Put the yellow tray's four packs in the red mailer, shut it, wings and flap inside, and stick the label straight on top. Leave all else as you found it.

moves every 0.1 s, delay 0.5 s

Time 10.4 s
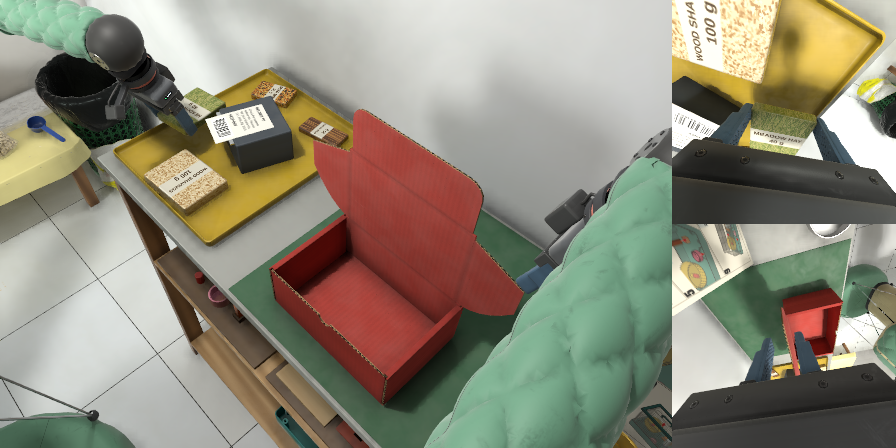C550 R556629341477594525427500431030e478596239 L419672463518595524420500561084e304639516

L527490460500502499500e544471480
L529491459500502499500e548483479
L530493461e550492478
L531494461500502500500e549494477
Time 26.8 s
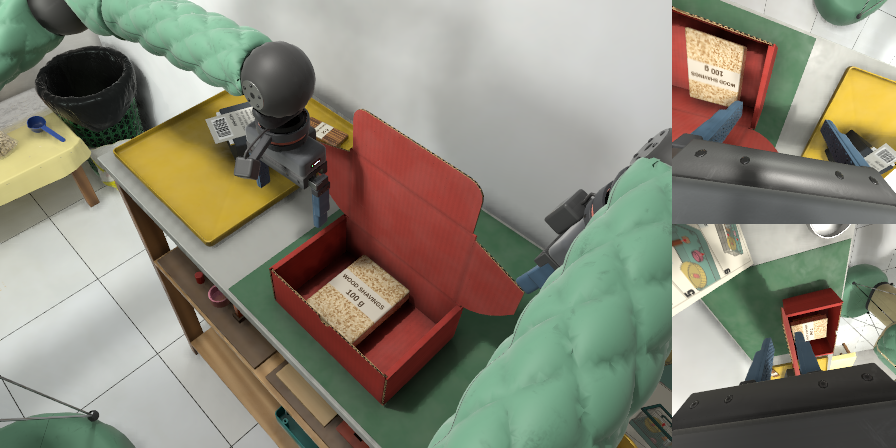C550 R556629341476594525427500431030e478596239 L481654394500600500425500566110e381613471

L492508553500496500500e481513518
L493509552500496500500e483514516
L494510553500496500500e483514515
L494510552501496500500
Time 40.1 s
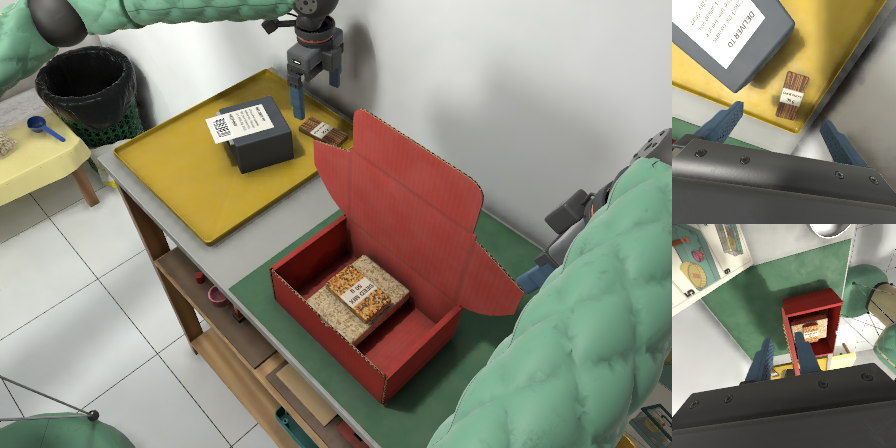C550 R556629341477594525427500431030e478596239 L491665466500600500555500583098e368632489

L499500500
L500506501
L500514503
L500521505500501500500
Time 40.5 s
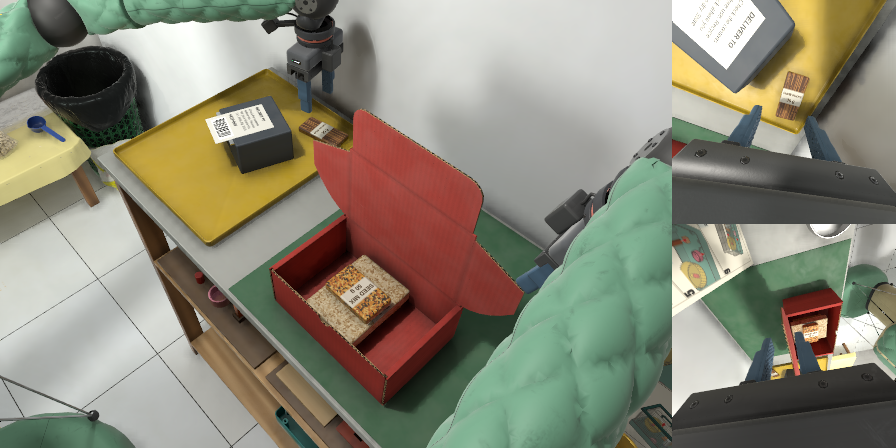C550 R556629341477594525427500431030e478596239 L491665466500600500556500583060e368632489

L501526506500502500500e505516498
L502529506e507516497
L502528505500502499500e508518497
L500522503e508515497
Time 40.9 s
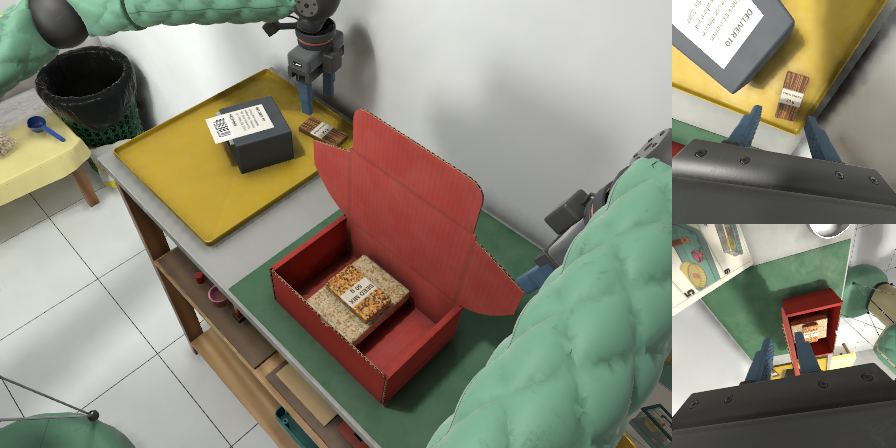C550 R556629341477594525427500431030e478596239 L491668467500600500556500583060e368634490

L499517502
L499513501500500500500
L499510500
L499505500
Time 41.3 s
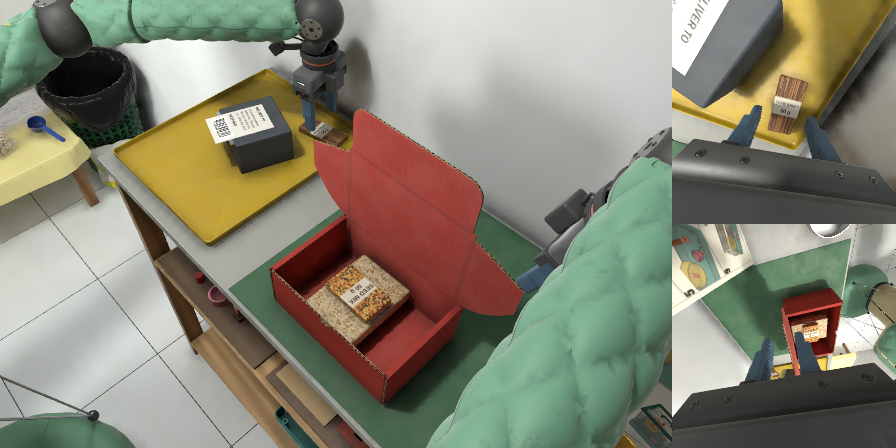C550 R556629341477594525427500431030e478596239 L492680469499600500557500582060e368638490

hold
hold
hold
hold
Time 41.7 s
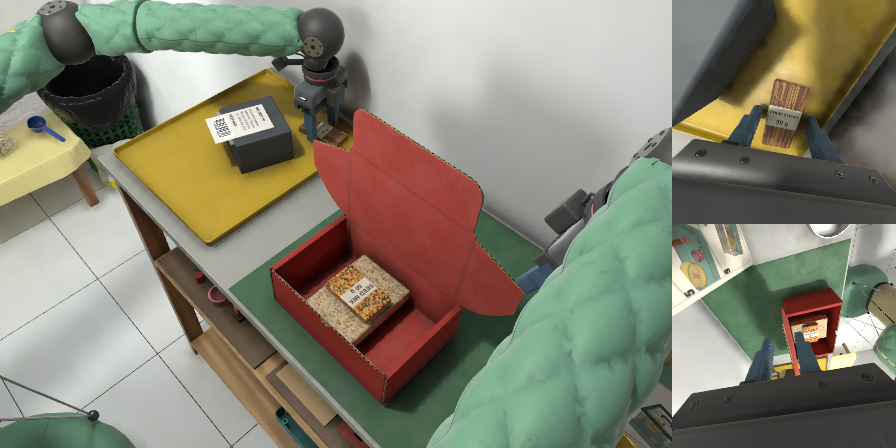C550 R556629341477594525427500431030e478596239 L493688470500600500558500581060e368643491

L498498500500500500460
L498498500500500500460
L499498500500500500460
L499499499500500500460
L498498499500500500490
L498495500500500500490
L499489500500500499490
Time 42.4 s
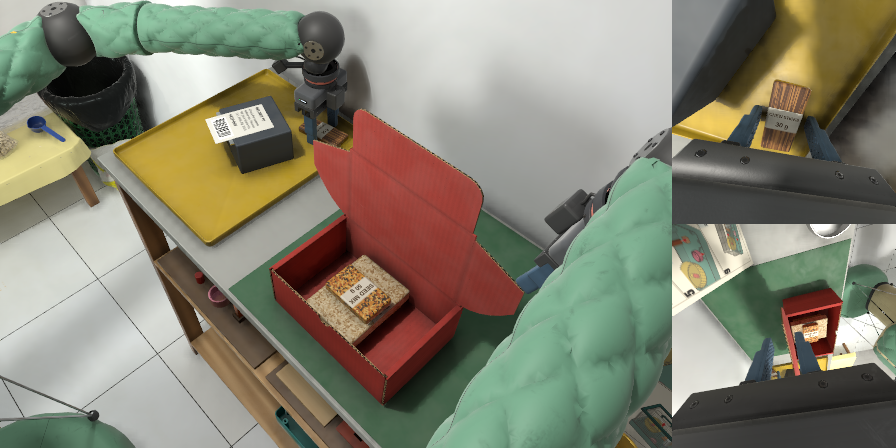C550 R556629341477594525427500431030e478596239 L493689470500600500558500581048e368643491

L498478498
L497467497500499500500
L495457491500493500500e509481491
L492452484500487500500e507477491
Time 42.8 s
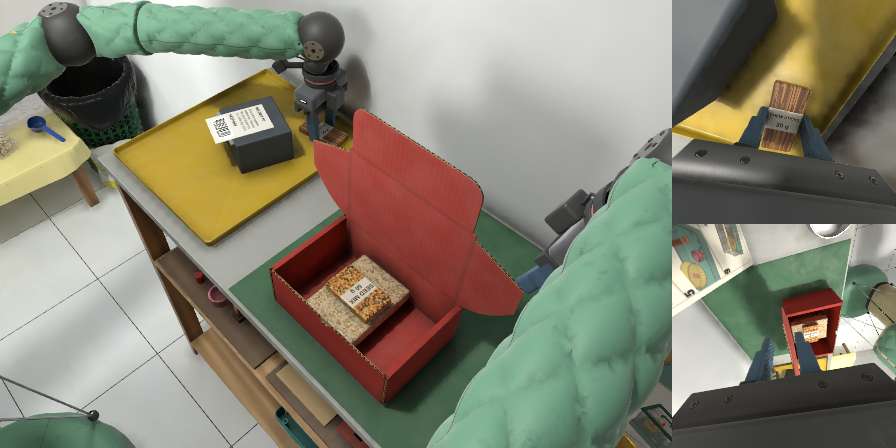C550 R556629341477594525427500431030e478596239 L493688470499600500558500581044e368643491

L488455476500485500500e506480492
L485463469500485500500e505485493
L483473462499485500500e505489494
L482481457499485500500e506493494
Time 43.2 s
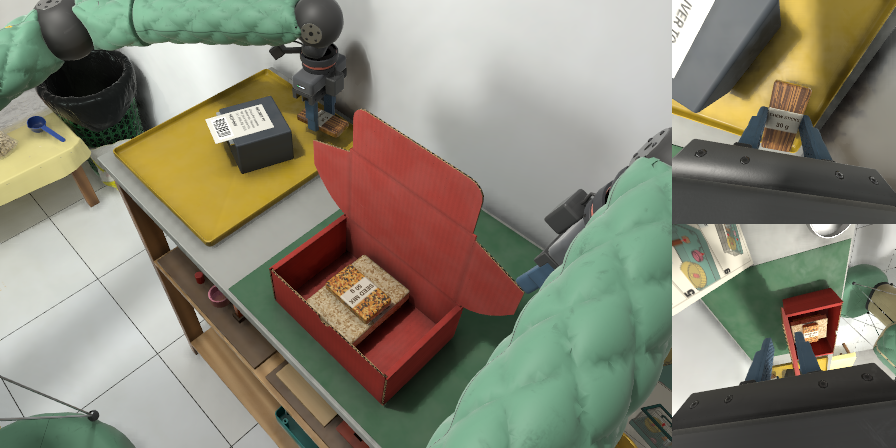C550 R556629341477594525427500431030e478596239 L492678469500600500556500583044e368640491

L481489453499484501500e506496494
L480494450500484501500e508497493
L481498450500484500500e509500493
L483500451499485500500e510500492
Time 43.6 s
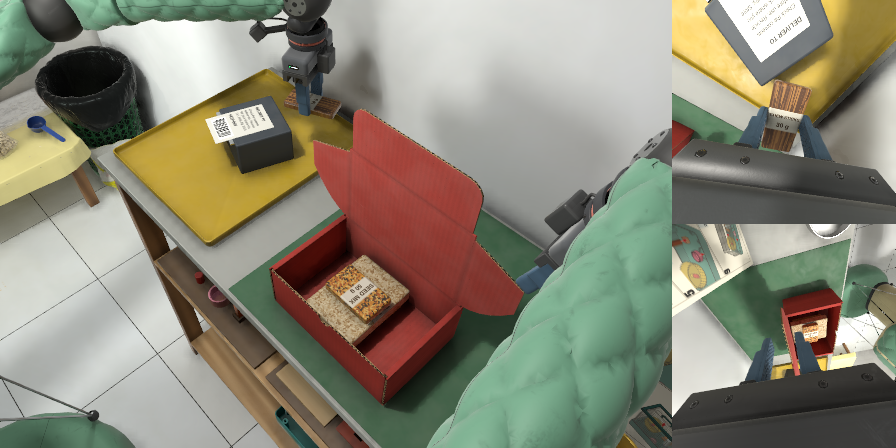C550 R556629341477594525427500431030e478596239 L486659454500600501533499594044e366628489

L485502451499485500500e513498489
L488502449499484500500
L494501449499484500500
L500500449500484500500
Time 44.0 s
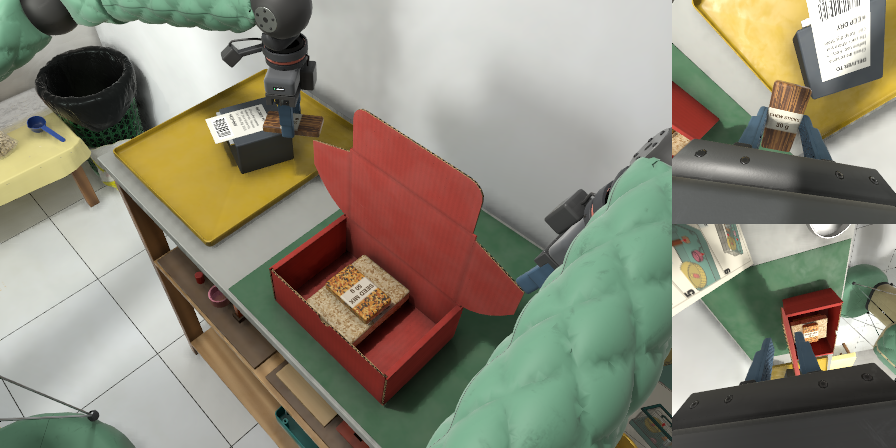C550 R556629341476594525427500431030e478596239 L480656436500600501513499599044e367625488

L509500451500485500500
L517501452500485500500e534497465
L524501456500485500500e534495461
L529500458499484499500
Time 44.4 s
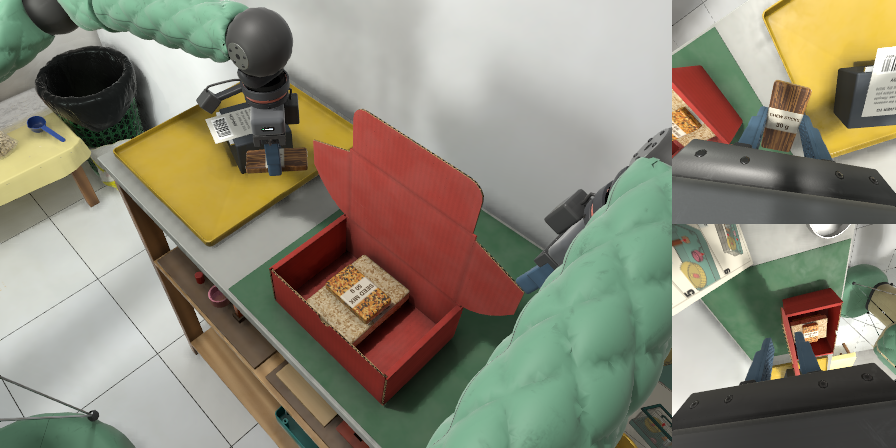C550 R556629341477594525427500431030e478596239 L475658413500600500488500599044e370623485

L533502460499484499500
L534502464500485499500
L536502465500485499500e533503451
L534502468500485499500e529502452
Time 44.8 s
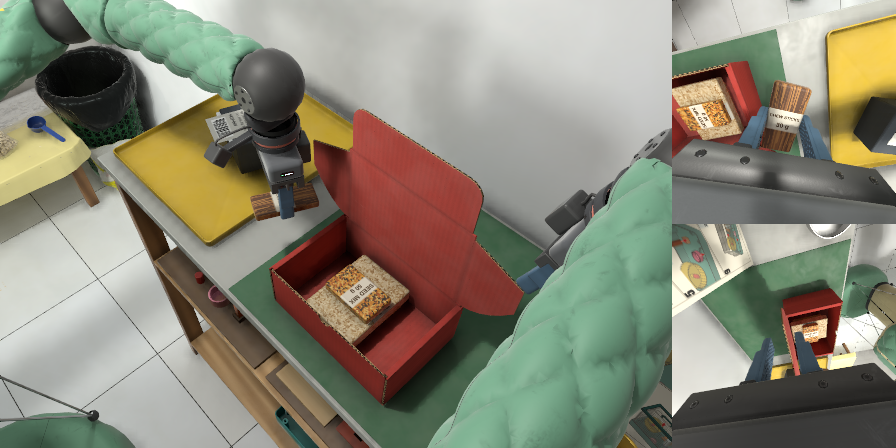C550 R556629341476594525427500431030e478596239 L481659392499600501466499594044e382620473

L528502474500488499500e524504458
L519501483500492499500
L509500493500496499500
L501499499
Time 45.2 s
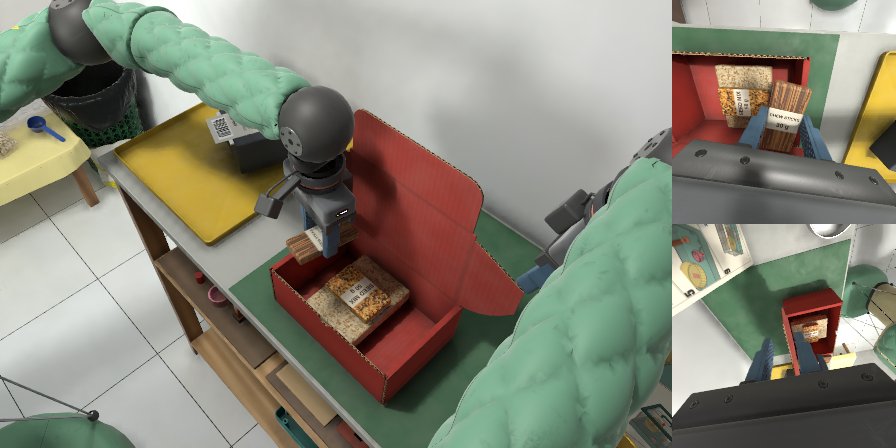C550 R556629341476594525427500431030e478596239 L498660373499600500442500581044e399618451

hold
hold
L499507500
L499516500
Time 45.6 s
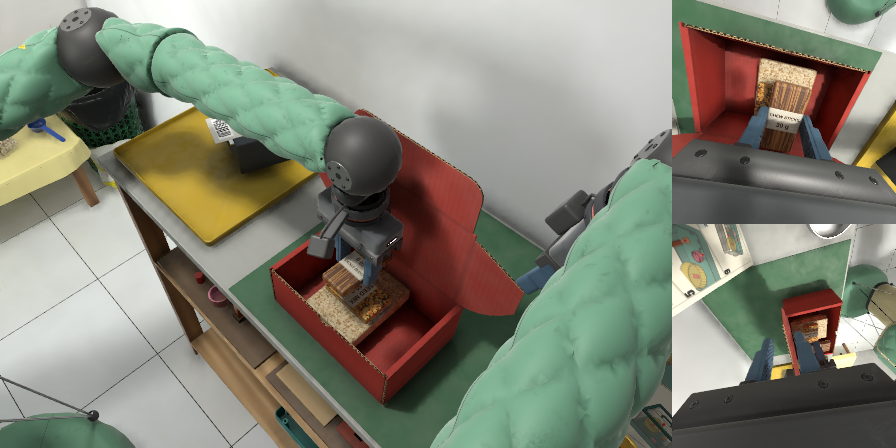C550 R556629341477594525427500431030e478595240 L508662365499600500431500573044e405618439

L499520501
L499519501500500499500
L498516500
L498510500
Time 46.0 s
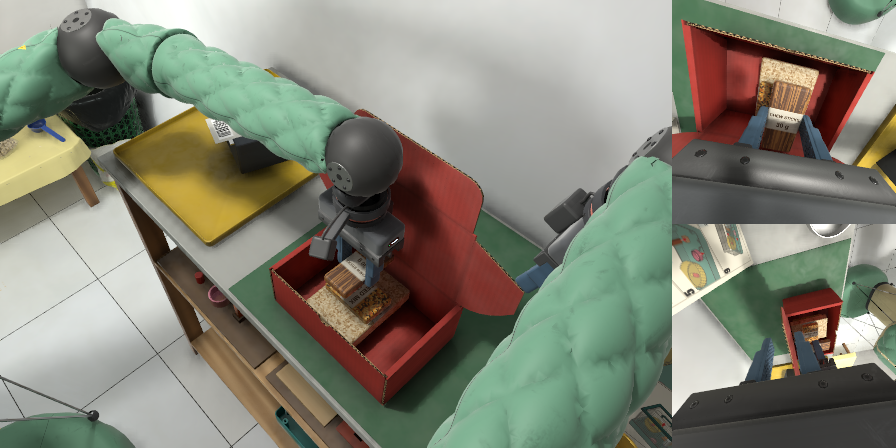C550 R556629341477594525427500431030e478595239 L508663365500600500431500573044e405619439

L498504500
hold
hold
L499499500500500500519
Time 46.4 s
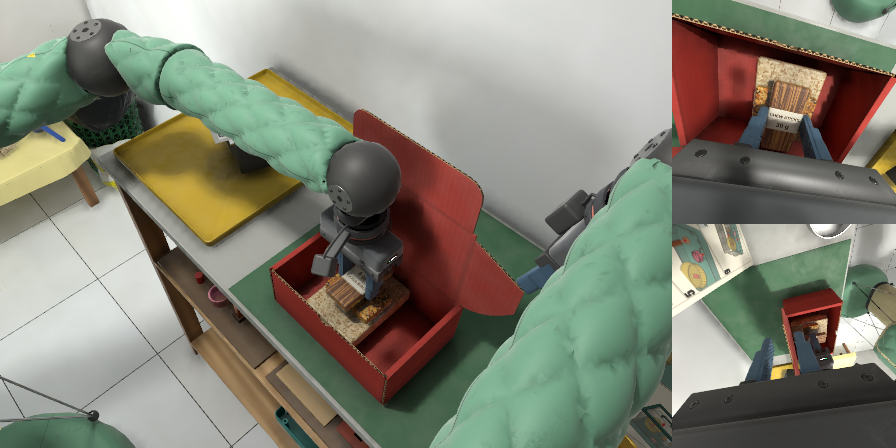C550 R556629341476594525427500431030e478595239 L508671365500600500431500573044e406623441

hold
hold
hold
L498496500
L498490501e503498493
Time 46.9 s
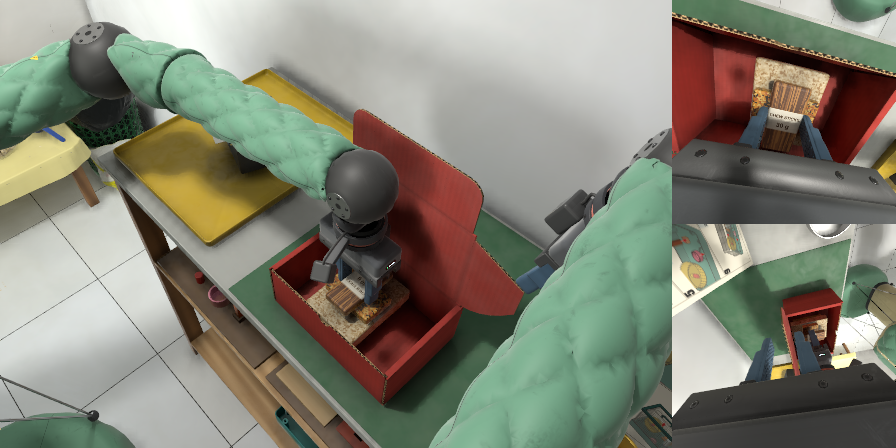C550 R556629341477594525427500431030e478595239 L508673365501600500431500573044e406625441

L497481503e501493494
L492469509e496488500
L487460516500502499500
L485462521500510495500
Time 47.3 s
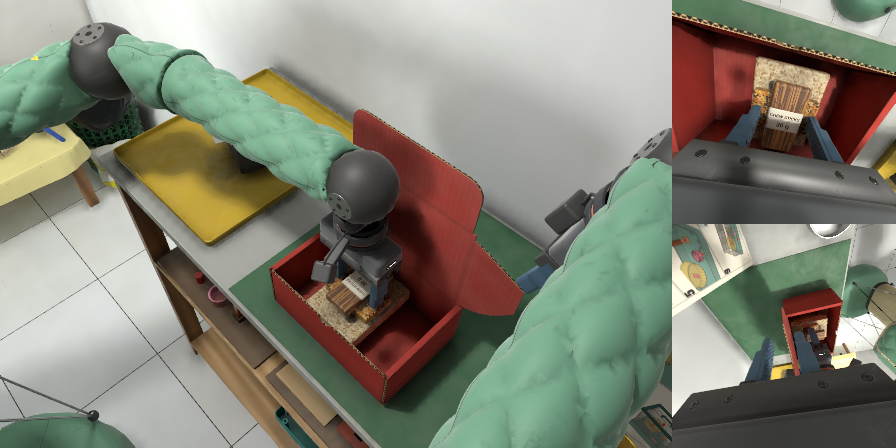C550 R556629341477594525427500431030e478595239 L508674365500600500431500573063e406625441

L485468521499519490500
L484471523499524488500
L483471524500525487500e478500533
L482469523499526487500e476501534
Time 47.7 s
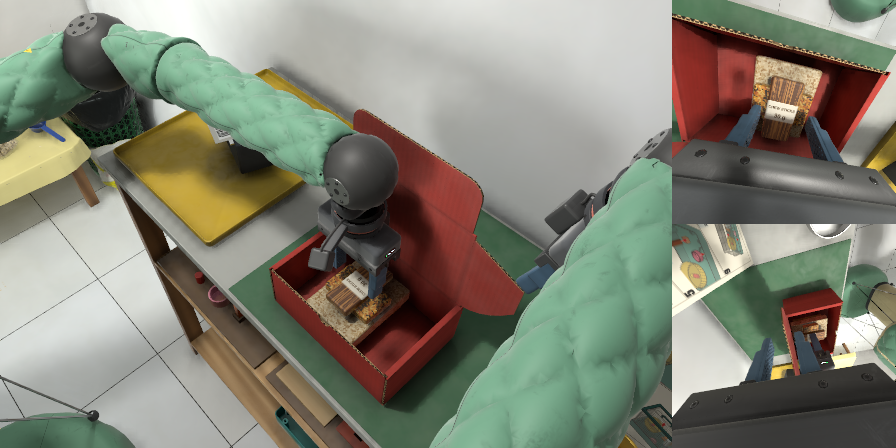C550 R556630341476594525427500431030e478595239 L507666367500600500431500573063e404620442

L481468521499526487500
L482468521500526487500
L483469521500525487500
L484470525499526487500
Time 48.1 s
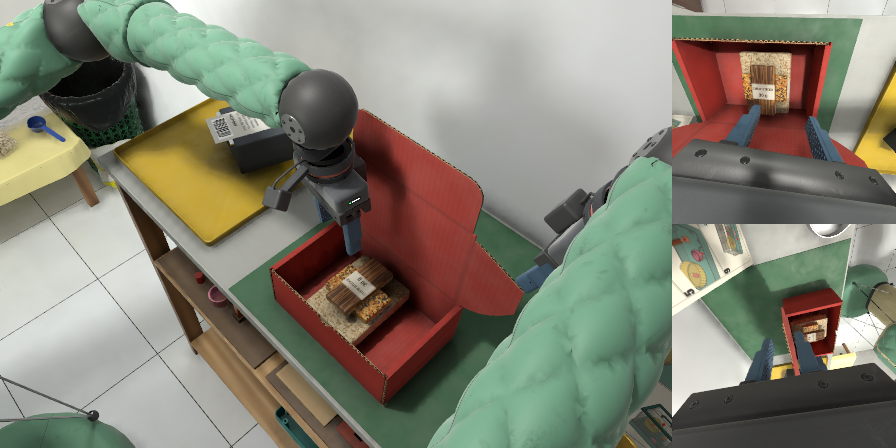C550 R556629341477594525427500431030e478595239 L501652376513599498452508587063e395615455

L486475528499526488500e478521528
L488482534499526487500e479525527
L491488536499525487500
L495497536499525487500
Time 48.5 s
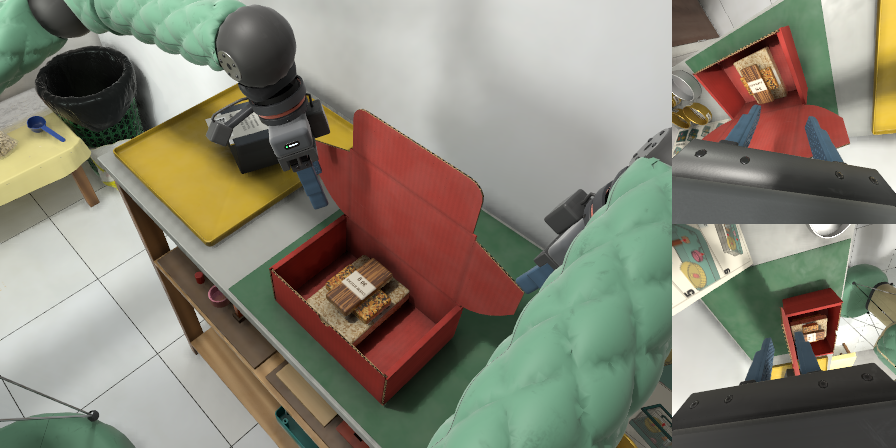C550 R556629341477594525427500431030e478596239 L492637387532594488497514599063e379617475

L498504533500524488500
L502511524500520490500
L505513513500516492500
L504510503500510494500
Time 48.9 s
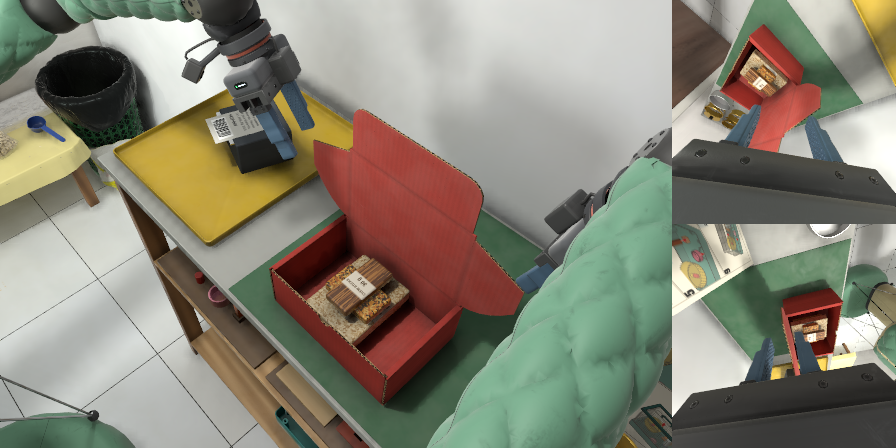C550 R556629341477594525427500431030e478596239 L487627400542586472538512592063e367626488

L502505499500506497500
L499502498
hold
hold
